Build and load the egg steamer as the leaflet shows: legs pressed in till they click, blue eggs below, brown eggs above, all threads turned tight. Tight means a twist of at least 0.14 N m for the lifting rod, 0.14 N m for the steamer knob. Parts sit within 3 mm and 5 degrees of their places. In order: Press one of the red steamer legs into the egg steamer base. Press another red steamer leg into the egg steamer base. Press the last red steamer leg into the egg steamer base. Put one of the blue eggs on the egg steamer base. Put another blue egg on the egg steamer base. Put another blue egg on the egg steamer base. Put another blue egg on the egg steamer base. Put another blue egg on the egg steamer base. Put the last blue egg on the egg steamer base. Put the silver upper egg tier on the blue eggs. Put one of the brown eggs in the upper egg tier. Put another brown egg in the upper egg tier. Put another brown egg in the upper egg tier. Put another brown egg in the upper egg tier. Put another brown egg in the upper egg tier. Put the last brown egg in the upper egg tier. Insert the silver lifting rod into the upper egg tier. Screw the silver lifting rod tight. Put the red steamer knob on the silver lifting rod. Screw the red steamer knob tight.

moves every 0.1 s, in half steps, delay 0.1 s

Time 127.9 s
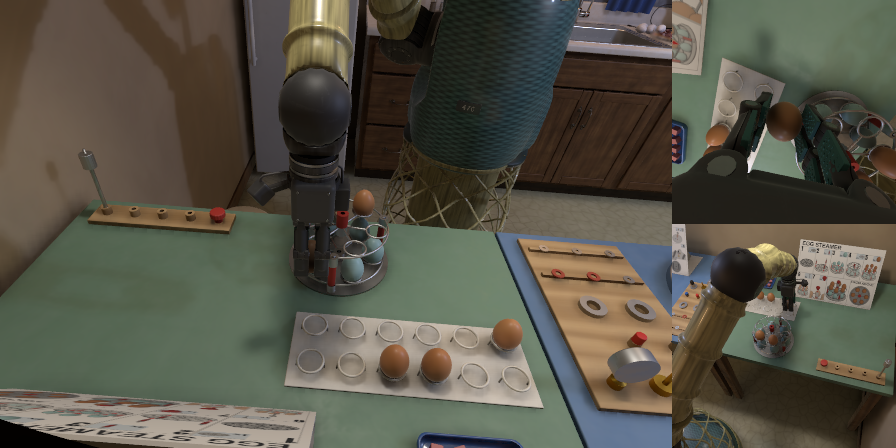C538 R496601360500600499495501600041e498472458

R492470603502480499500e468454587
R490472600502480499500e472458586
R491474584503484500500e478468574
R495480566503486500500e482478559
R496486545502490499500
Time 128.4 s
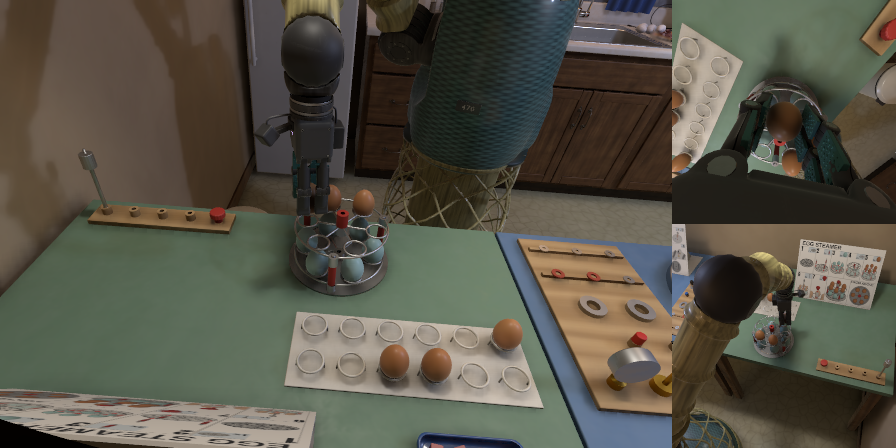C538 R493593386500600499478501597041e491460480

R496492528502494499500
R498496511
hold
hold
hold
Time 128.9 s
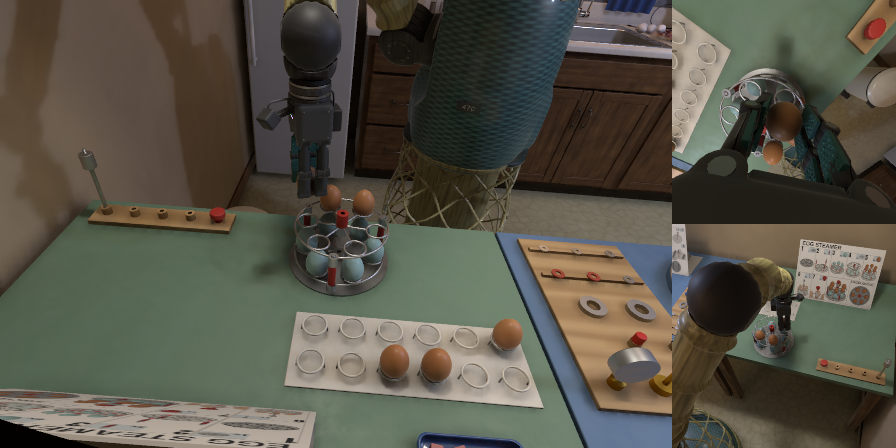C538 R493591393501600499472501596041e489458487

R500506500501500502500
R501516502
R501530502503500500500
R501544502504500502500
R500550500
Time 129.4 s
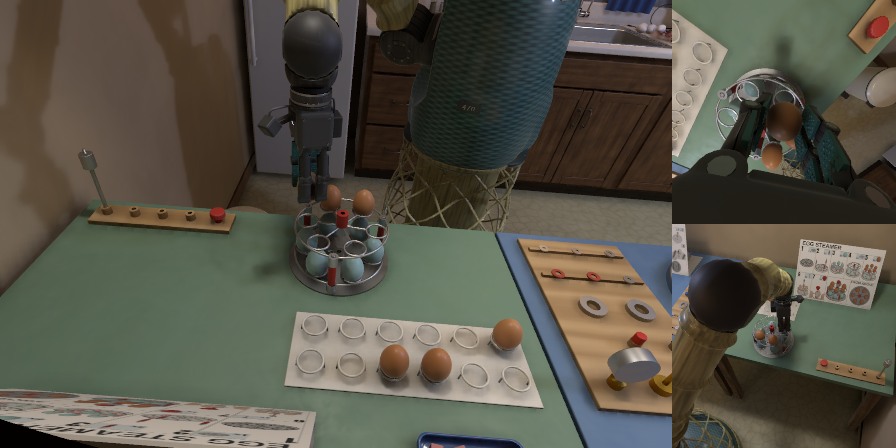C538 R493594393500600501472499596041e490459484

R503548500e492520473
R501538502e488518481
R498528501e496512485
R502518499e499508488
R503514500e498506491
